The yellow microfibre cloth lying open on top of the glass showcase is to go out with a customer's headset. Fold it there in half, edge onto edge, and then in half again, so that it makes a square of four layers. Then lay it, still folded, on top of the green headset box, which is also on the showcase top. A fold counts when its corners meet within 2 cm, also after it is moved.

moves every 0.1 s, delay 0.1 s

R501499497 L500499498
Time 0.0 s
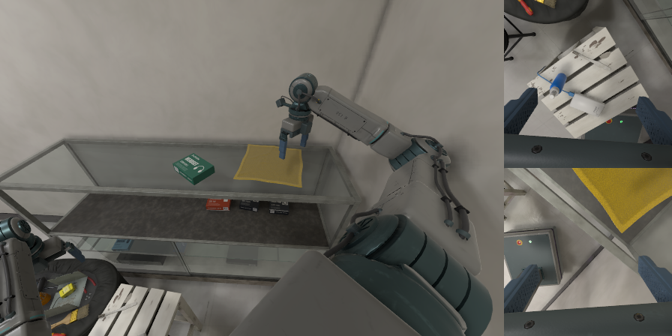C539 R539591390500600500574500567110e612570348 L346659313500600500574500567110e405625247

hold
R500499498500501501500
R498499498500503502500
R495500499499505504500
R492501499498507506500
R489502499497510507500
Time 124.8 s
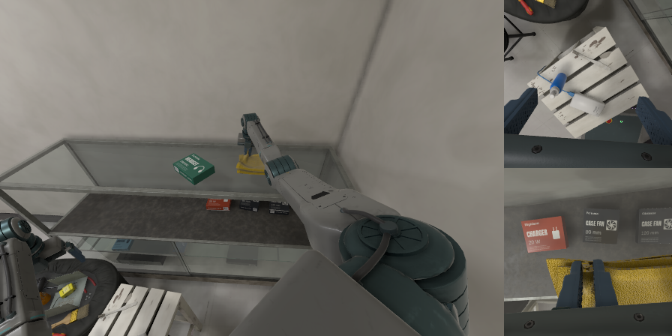C539 R496643460493598516599508493011e527595365 L346659313500600500574500567110e405625247

hold
hold
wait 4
R500495497
R499492497
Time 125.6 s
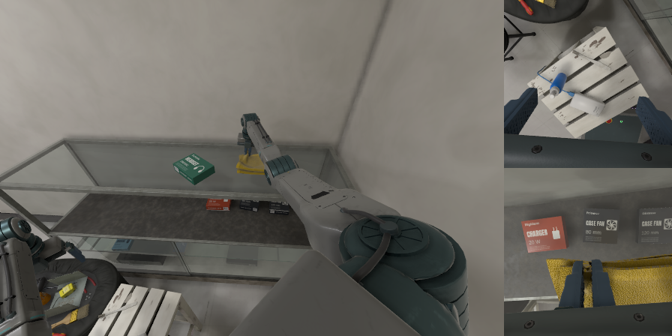C539 R496643461493598516599508493008e527595365 L346659313500600500574500567110e405625247

R499487496
R498484496
R498483497
R499485497
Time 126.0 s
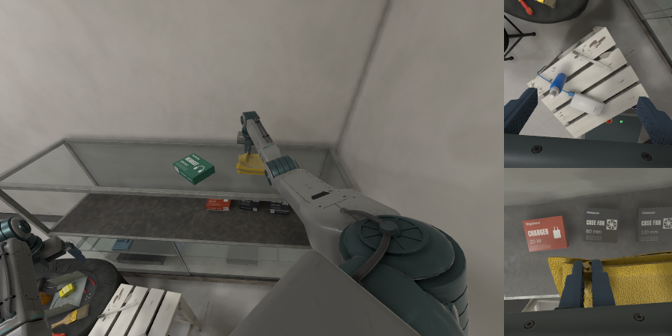C539 R495640460494599516599508493008e527595365 L346659313500600500574500567110e405625247

hold
hold
hold
hold
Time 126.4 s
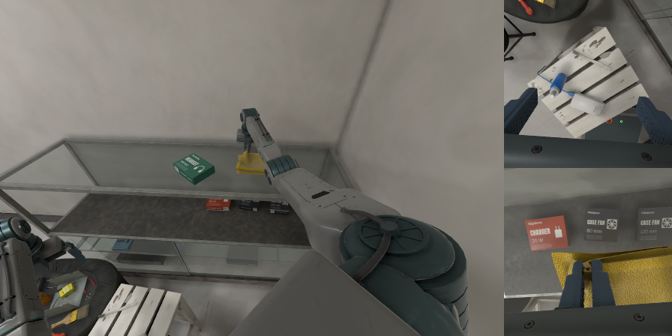C539 R495637460493598516599508493008e527595365 L346659313500600500574500567110e405625247

R500497497500499504500
R499496497500499508500
R500494497500499512500
R500493498499499515500
R500494498499500515500
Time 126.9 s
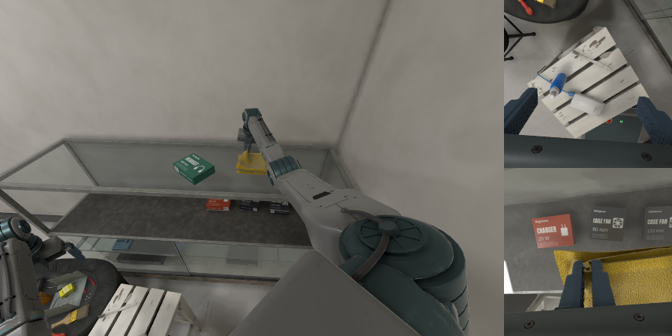C539 R495636460485598516598517494008e532596365 L346659313500600500574500567110e405625247

R499495498499500512500
R499496498500500508500
hold
hold
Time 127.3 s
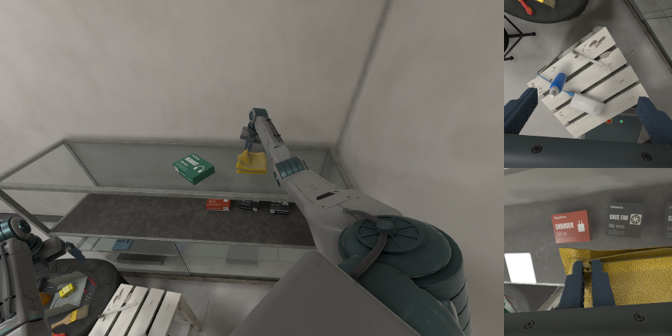C539 R494636460473595514596529493008e535597365 L346659313500600500574500567110e405625247

hold
hold
R501498498500500500515
hold
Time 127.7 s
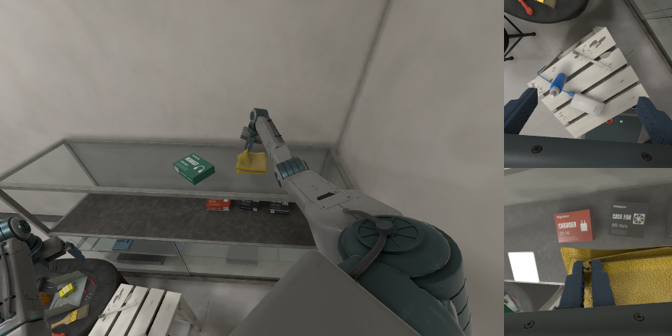C539 R495636460471595515595530494008e536597365 L346659313500600500574500567110e405625247

hold
hold
hold
hold
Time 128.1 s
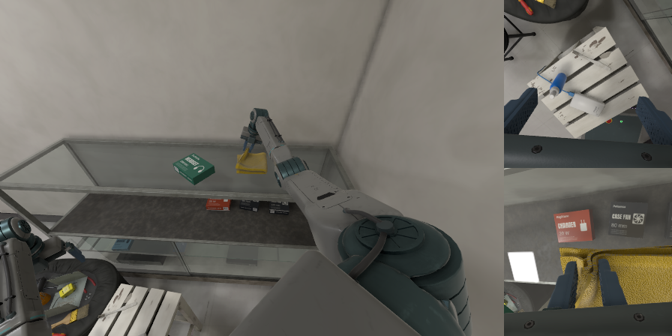C539 R495636460471595514595530494023e536597365 L346659313500600500574500567110e405625247

R500498498
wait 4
R499498497
hold
hold
hold
R499503497499500493500
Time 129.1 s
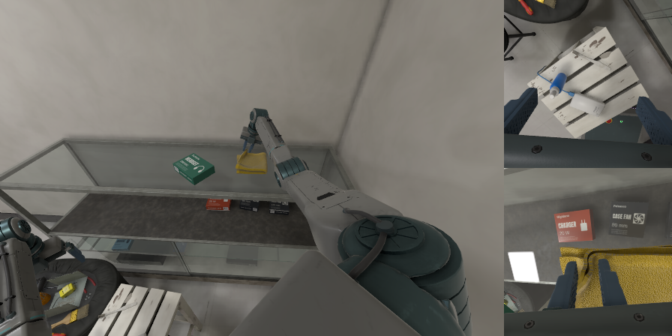C539 R494636459471595514595530494023e536597365 L346659313500600500574500567110e405625247

R497506496499500487500
R496506495499500487500
hold
hold
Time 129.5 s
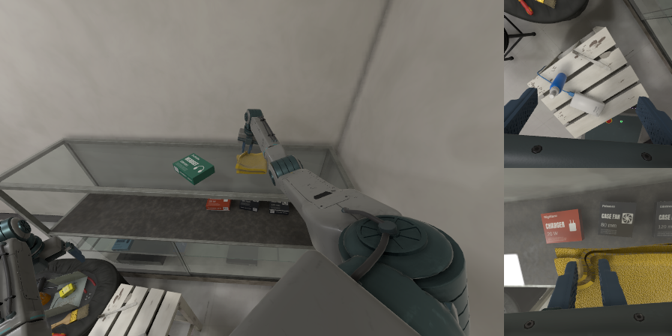C539 R493638459482598513598519493023e531596365 L346659313500600500574500567110e405625247

hold
hold
hold
R500498498
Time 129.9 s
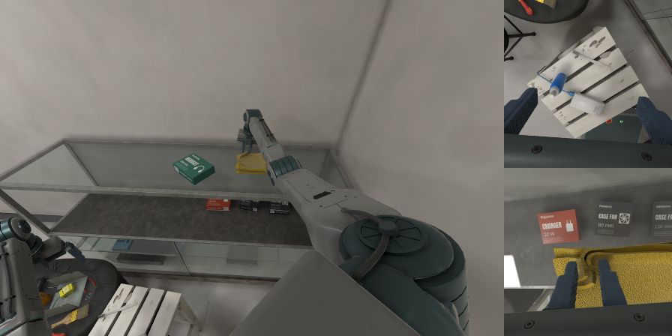C539 R493638459484598513598517493023e530595365 L346659313500600500574500567110e405625247

hold
R500498498500500500477
hold
hold
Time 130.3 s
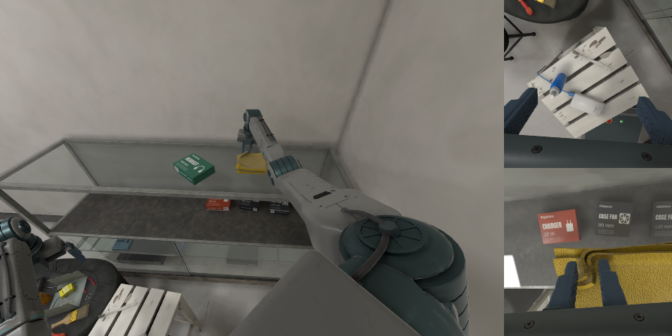C539 R494638459484598513598517493023e530595365 L346659313500600500574500567110e405625247

hold
hold
hold
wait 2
R497495499501500498500
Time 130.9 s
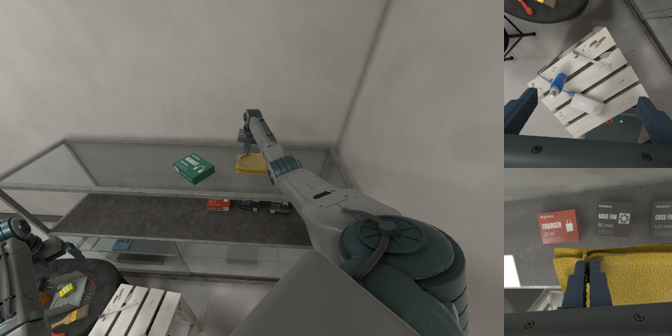C539 R494638459484598513598517493004e530595365 L346659313500600500574500567110e405625247

R493491500503500496500
R488487502504499493500
R485485503505499492500
R483486505507499491500
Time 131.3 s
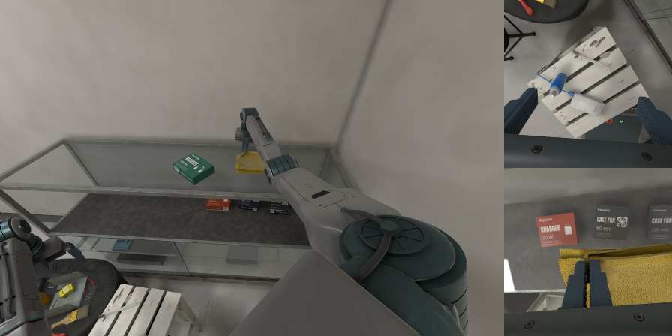C539 R490635460490598516599511495004e525593365 L346659313500600500574500567110e405625247

R482488505508499490500
R484490505508499491500
R487492503506499493500
R493494501504499496500
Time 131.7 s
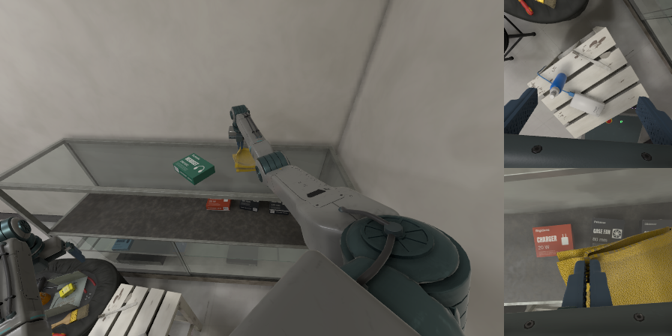C539 R486633462498597524600503496004e520591365 L346659313500600500574500567110e406625247

hold
hold
hold
R503493496502503499500
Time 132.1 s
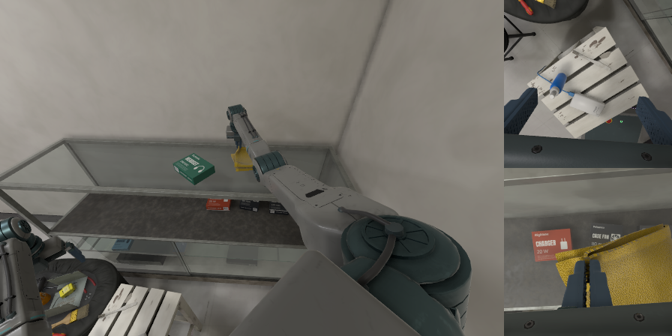C539 R484632463500597526600500497004e517591364 L346659313500600500574500567110e405625247

R506487493505507498500
R509480491507512498500
R511475489509515498500
R513472488510517498500
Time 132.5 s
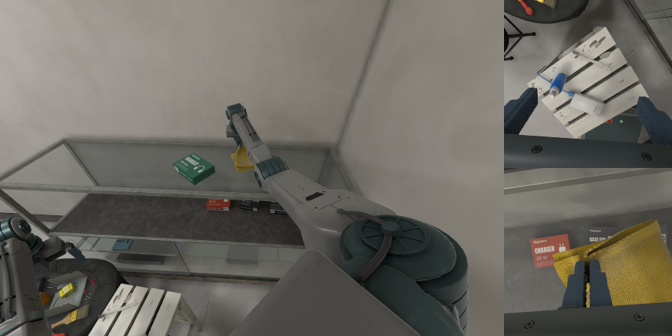C539 R486628461504595531599499488004e519595363 L346659313500600500574500567110e406625247

R514473487511517497500
R516474487511517497500
R517476486511517496500
R518477485511517496500
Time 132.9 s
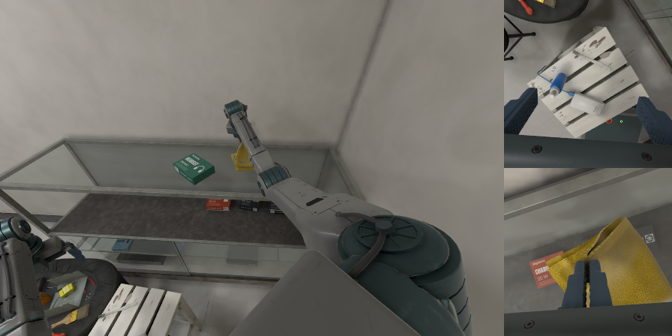C539 R491620458514590541595499469004e521602360 L346659313500600500574500567110e405625247

R519478485510517495500
R516481487509515496500
R512485489507512497500
R507490493504507498500
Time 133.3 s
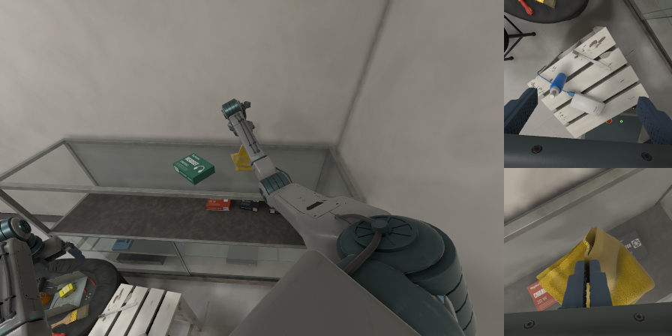C539 R497613453527584548587500451004e523608357 L346659313500600500574500567110e405625247

hold
hold
hold
hold
hold
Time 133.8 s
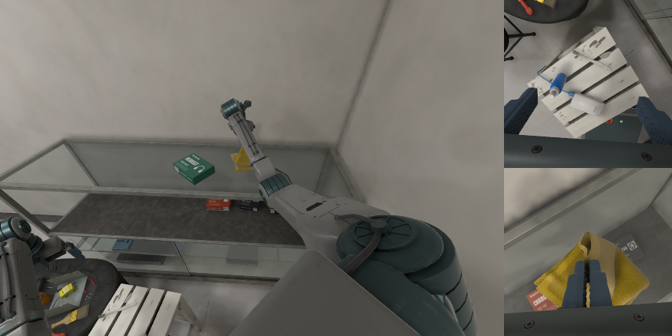C539 R498612453529583548586500449004e523608357 L346659313500600500574500567110e405625247

R495501499500498499500
R489504500499495497500
R482509501498492496500
R478512502497490495500
R479512502498490495500
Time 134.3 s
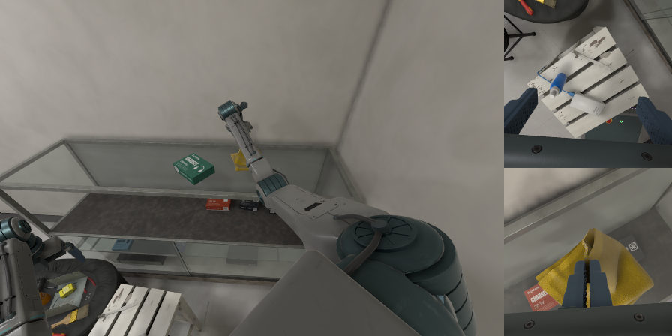C539 R493615453529583548589495455004e519608356 L346659313500600500574500567110e405625247

R483510501498492496500
R490506500
hold
R500500498500499500500
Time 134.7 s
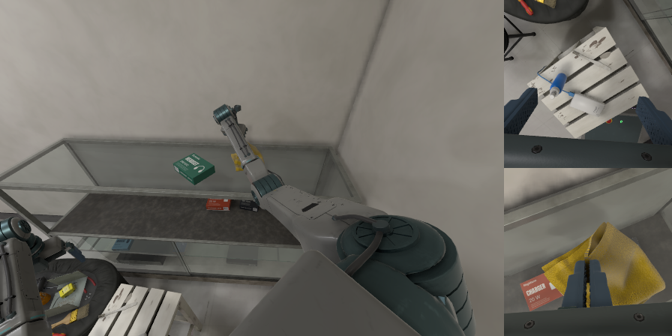C539 R489618454528583549592491462004e516608355 L346659313500600500574500567110e406625247

hold
hold
hold
R496501502498496499500
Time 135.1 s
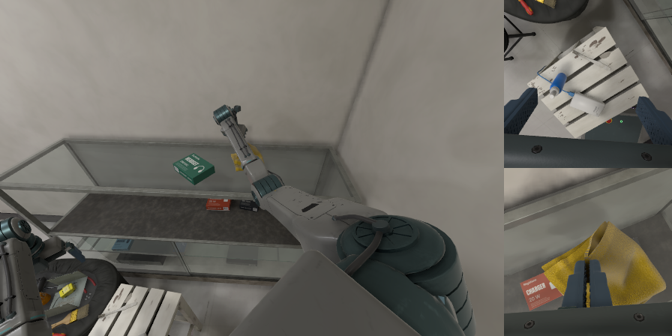C539 R489618454528583549592492462004e516608355 L346659313500600500574500567110e405625247

R491505507496492498500
R485511512493487497500
R481515515492484497500
R480519516491482496500
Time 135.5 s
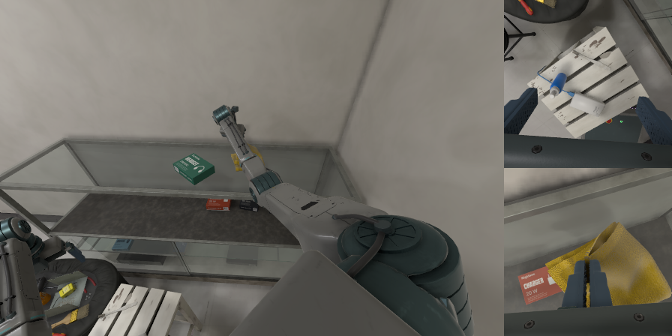C539 R485621457525585547595488472004e515605356 L346659313500600500574500567110e405625247

R481520515491482496500
R485518511492484497500
R488514507494488498500
R494508503497492499500
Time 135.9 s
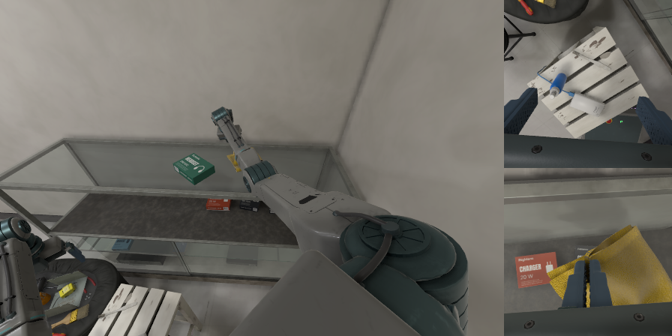C539 R479629463520589542598481493004e509595359 L346659313500600500574500567110e406625247

hold
hold
R500498498
R500498498500500500500
hold
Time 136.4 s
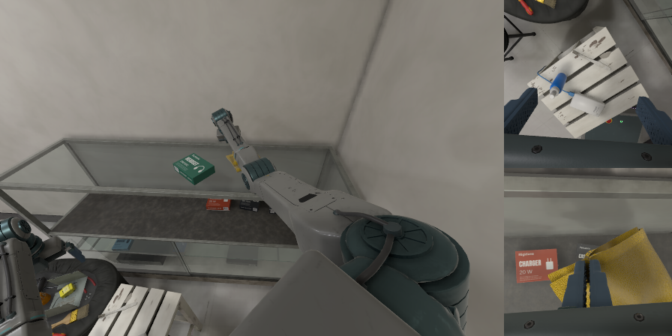C539 R478630463519589542598481497004e509594360 L346659313500600500574500567110e405625247

hold
R499500499500496498500
R497503501501491496500
R494506502502485493500
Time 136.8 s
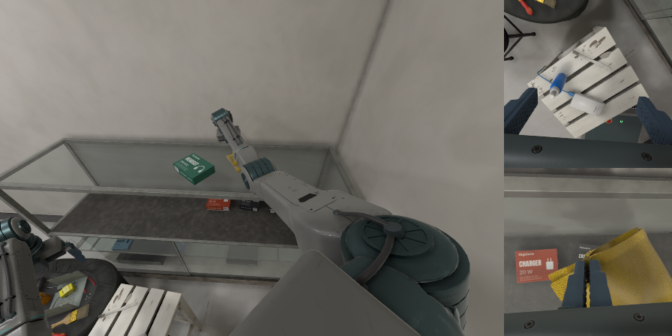C539 R478630463519589542598480498004e509594360 L346659313500600500574500567110e406625247

R492509504503482492500
R491510505503479491500
R491512505503479490500
R492513506503478490500
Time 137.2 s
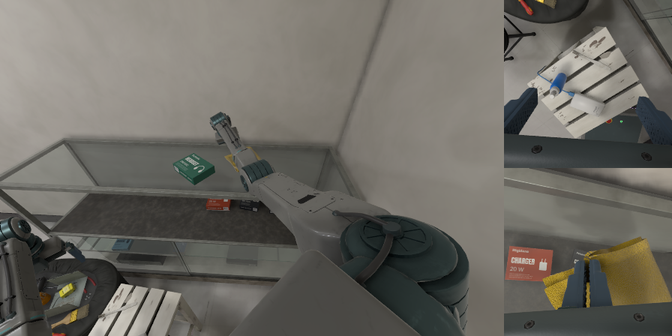C539 R475634466517586548594471518004e508596358 L346659313500600500574500567110e406625247

R492514506503479490500
R493513505503482492500
R494510503502486494500
R497505501502491496500
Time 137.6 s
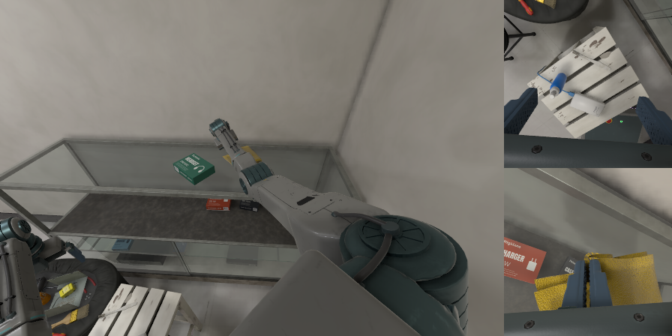C539 R472639468515582555584460537004e507598357 L346659313500600500574500567110e406625247

hold
R500500498500498499500
hold
hold
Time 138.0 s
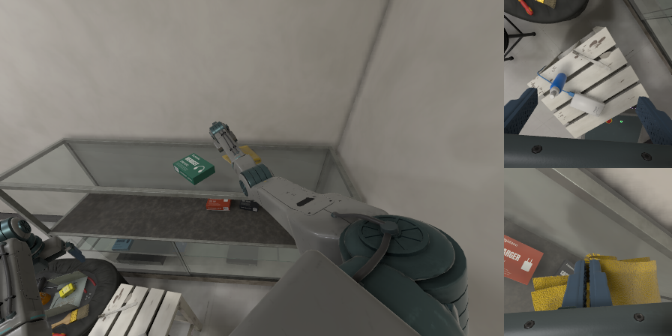C539 R472640469514581556581458542004e507598357 L346659313500600500574500567110e406625247

R501498498500500500500
hold
hold
R502497498
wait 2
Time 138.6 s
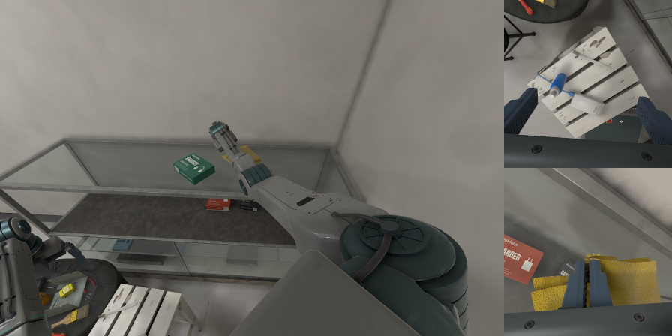C539 R472640469514582556581458541004e507598357 L346659313500600500574500567110e406625247

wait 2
R501498498500500500540
R501498498500500500540
R501498498500500500540
R501498498500500500540
R501498498500500500525
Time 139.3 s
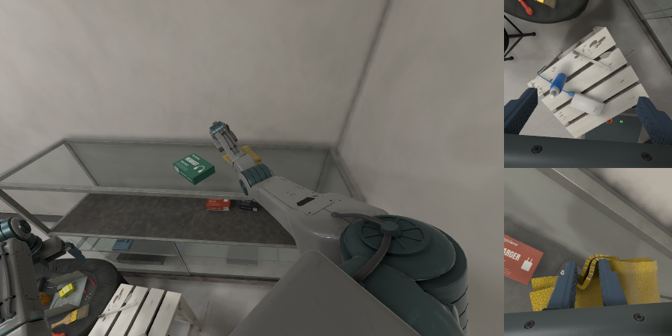C539 R472640469514582556581458541044e507598357 L346659313500600500574500567110e406625247

hold
hold
hold
R500494496
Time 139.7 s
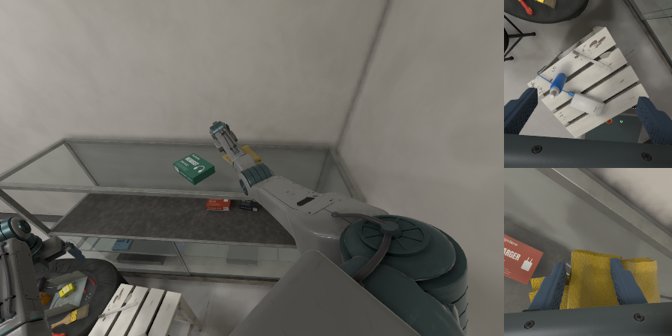C539 R472640469514582556581458541048e507598357 L346659313500600500574500567110e406625247

R500486494
R499477489499500500500
R499470483497501500500
R500472475493502499500
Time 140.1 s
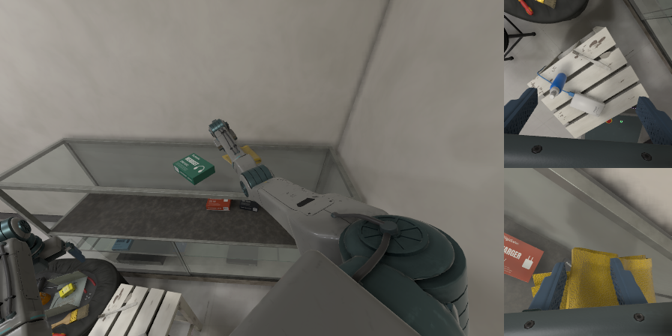C539 R472634466514582555581458542048e508600356 L346659313500600500574500567110e406625247

R502481466488504499500
R504490460484506499500
R505495457482507499500
R505496460483506498500
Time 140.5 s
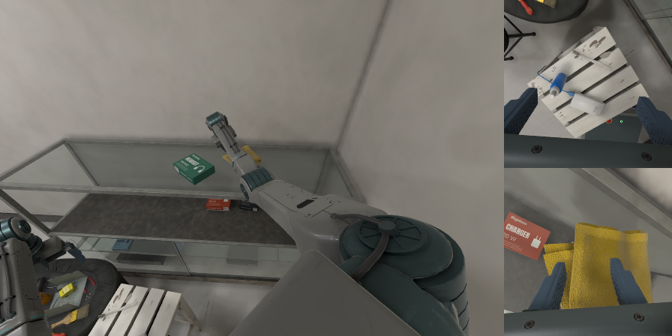C539 R472630457517588543582463543048e508601356 L346659313500600500574500567110e406625247

R504497466485505498500
R503497475489504499500
hold
hold
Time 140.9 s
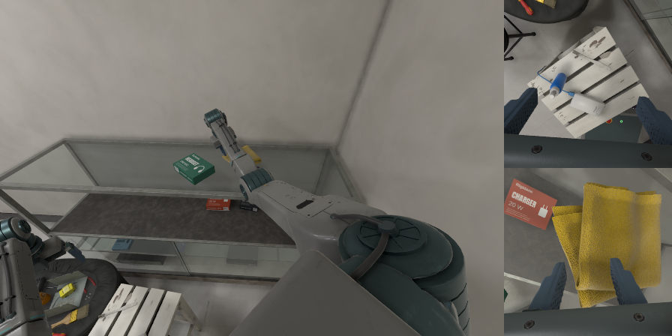C539 R474629446520594527584469544048e507602355 L346659313500600500574500567110e406625247

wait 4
R500499498
hold
hold
R501502502499502502500
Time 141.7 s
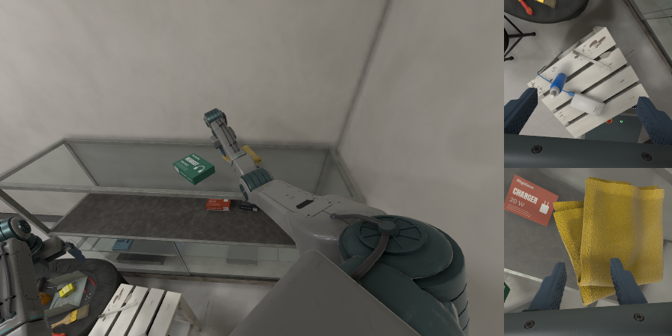C539 R474629446521594526585469544048e507601356 L346659313500600500574500567110e406625247

R503506506498504505500
R505510511497506509500
R507514513497508511500
R507515516497509512500
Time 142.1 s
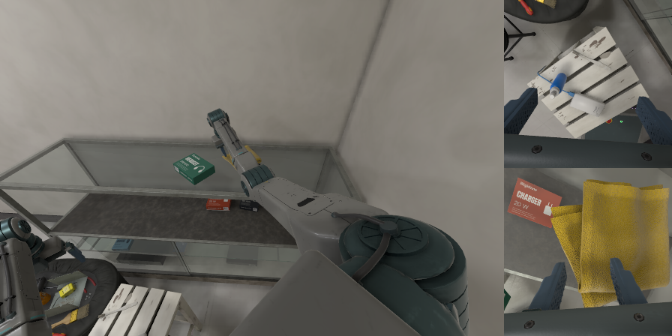C539 R475633449515596522589477539048e509598358 L346659313500600500574500567110e406625247

R507516515496510513500
R506518512496509512500
R505519508497508511500
R503518503498506508500
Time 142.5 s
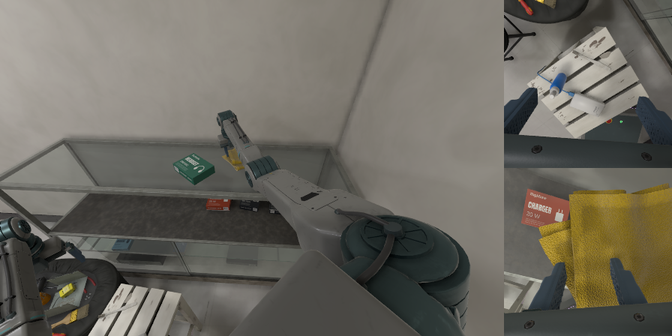C539 R476640454503599517595492530048e512592362 L346659313500600500574500567110e405625247

R503514501499504506500
R502508499
R501503498500501502500
hold
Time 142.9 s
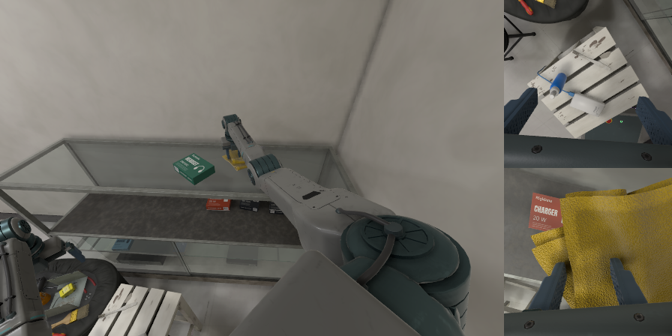C539 R477643455499599516596497527048e513592362 L346659313500600500574500567110e405625247

hold
hold
R501500497500500498490
R501501497501500497490
R501501497501500497490
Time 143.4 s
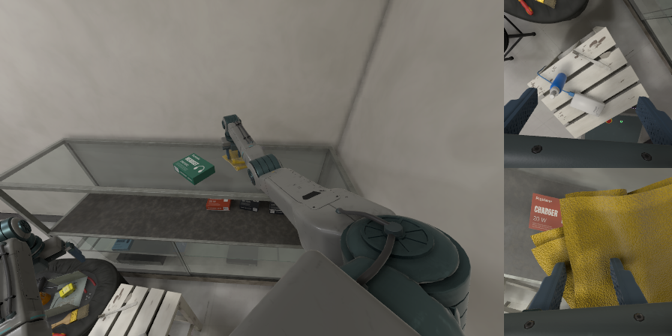C539 R477644455499599516596496526048e514592362 L346659313500600500574500567110e405625247

hold
R501500497500500499490
R501500497500500499490
hold
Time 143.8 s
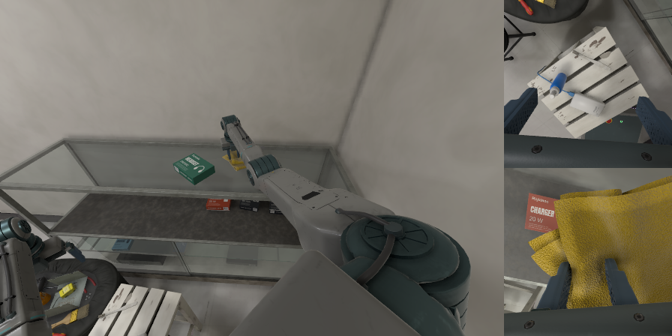C539 R477644455502599517596494526029e513592362 L346659313500600500574500567110e405625247

R500500497500500500500
hold
hold
hold
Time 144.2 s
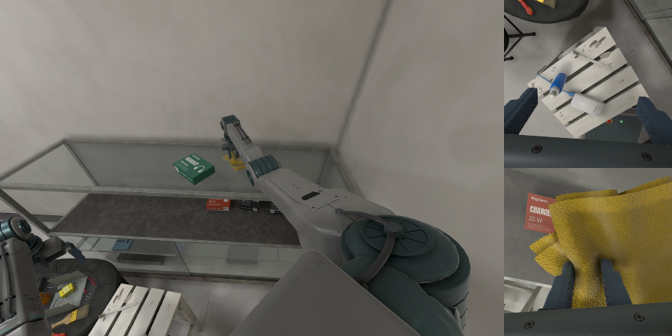C539 R477644455502599517596494526029e513593362 L346659313500600500574500567110e405625247

R500500498500500500503
hold
hold
hold
R500499498498500505500
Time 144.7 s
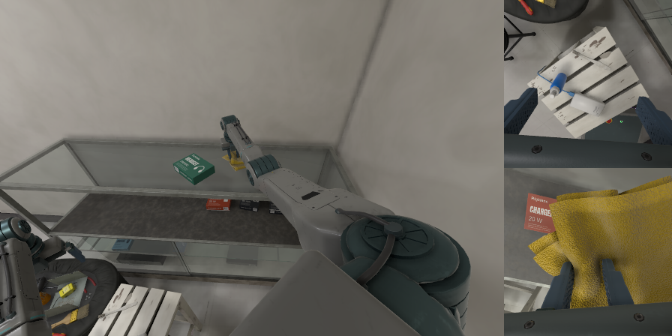C539 R477644455502599517596494526032e512592362 L346659313500600500574500567110e405625247

R501499498497500509497
R501498498496500513500
R501498498496500513496
R501498498497500510509
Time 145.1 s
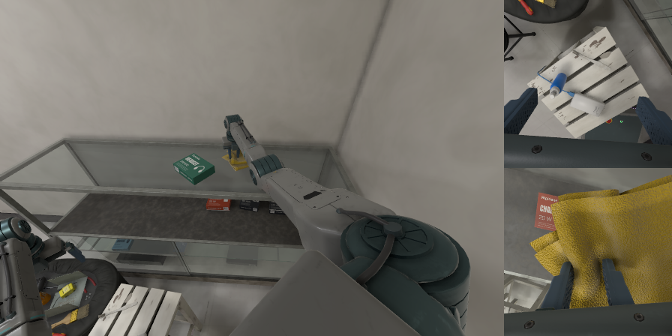C539 R477643455491599513596506526028e516593363 L346659313500600500574500567110e405625247

hold
R500500497
R500500497500500501500
hold
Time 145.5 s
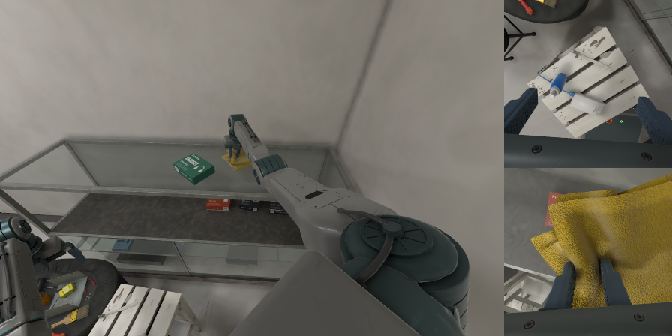C539 R477643455486598512596511526031e518593364 L346659313500600500574500567110e405625247

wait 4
R501501498500500500507
hold
hold
hold
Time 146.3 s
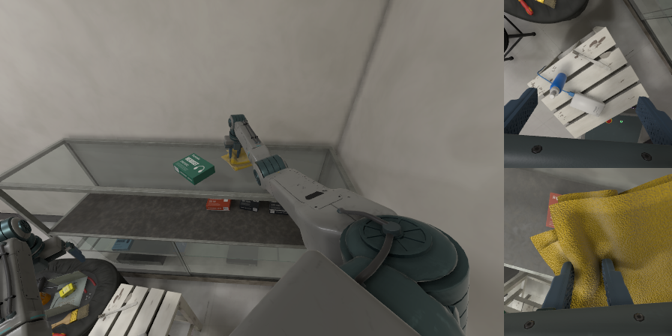C539 R477643455486598512596511526031e518594364 L346659313500600500574500567110e405625247

hold
hold
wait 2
R501501498500500500490
R501501498500500500490
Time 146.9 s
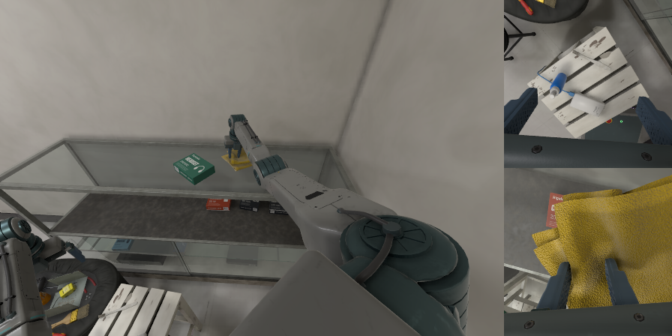C539 R477643455486598512596511526037e518594364 L346659313500600500574500567110e405625247

R501501498500500500490
R501501497500500500490
R500500497500500500490
R500500497500500500490
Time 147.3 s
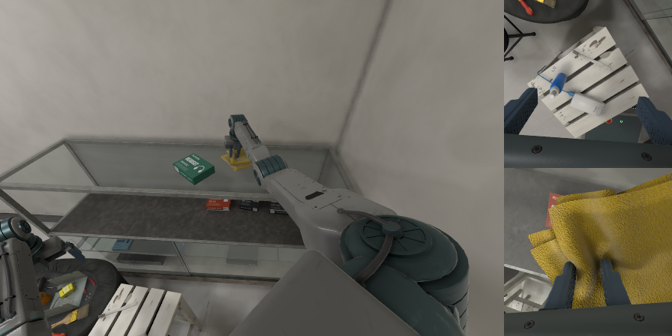C539 R477643455486598512596511526027e518594363 L346659313500600500574500567110e405625247

R500500498500500500490
R500500498500499500491
R500500498500499500491
R500500498500500500491
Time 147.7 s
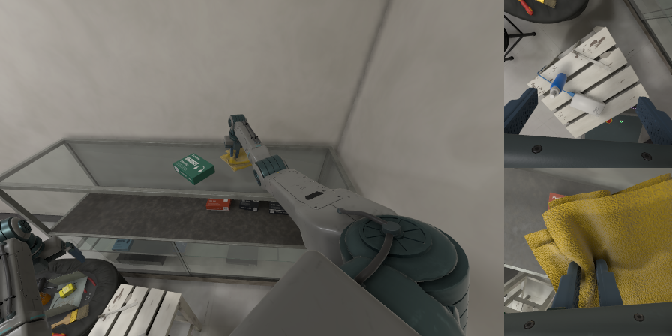C539 R477643455486598512596511526017e518594363 L346659313500600500574500567110e405625247

hold
R500500498500500500495
hold
R500500497
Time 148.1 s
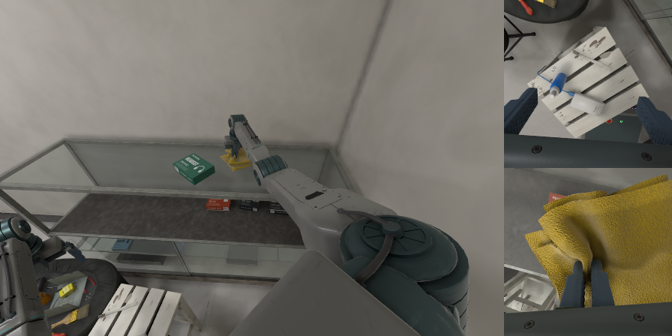C539 R477643455486598512596511526007e518594363 L346659313500600500574500567110e405625247

hold
hold
hold
R501496498
R502491498
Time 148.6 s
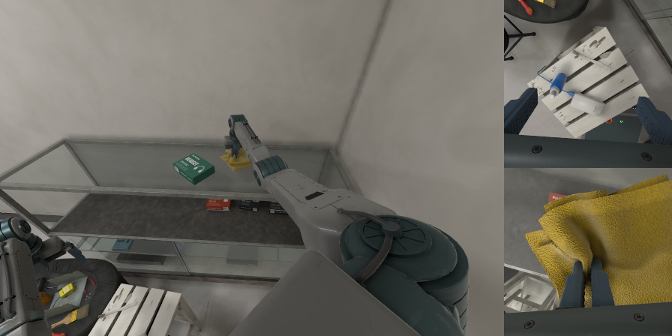C539 R477643455486598512596511526007e518594363 L346659313500600500574500567110e405625247

R503485499
R503481500
R503481500
R503484499
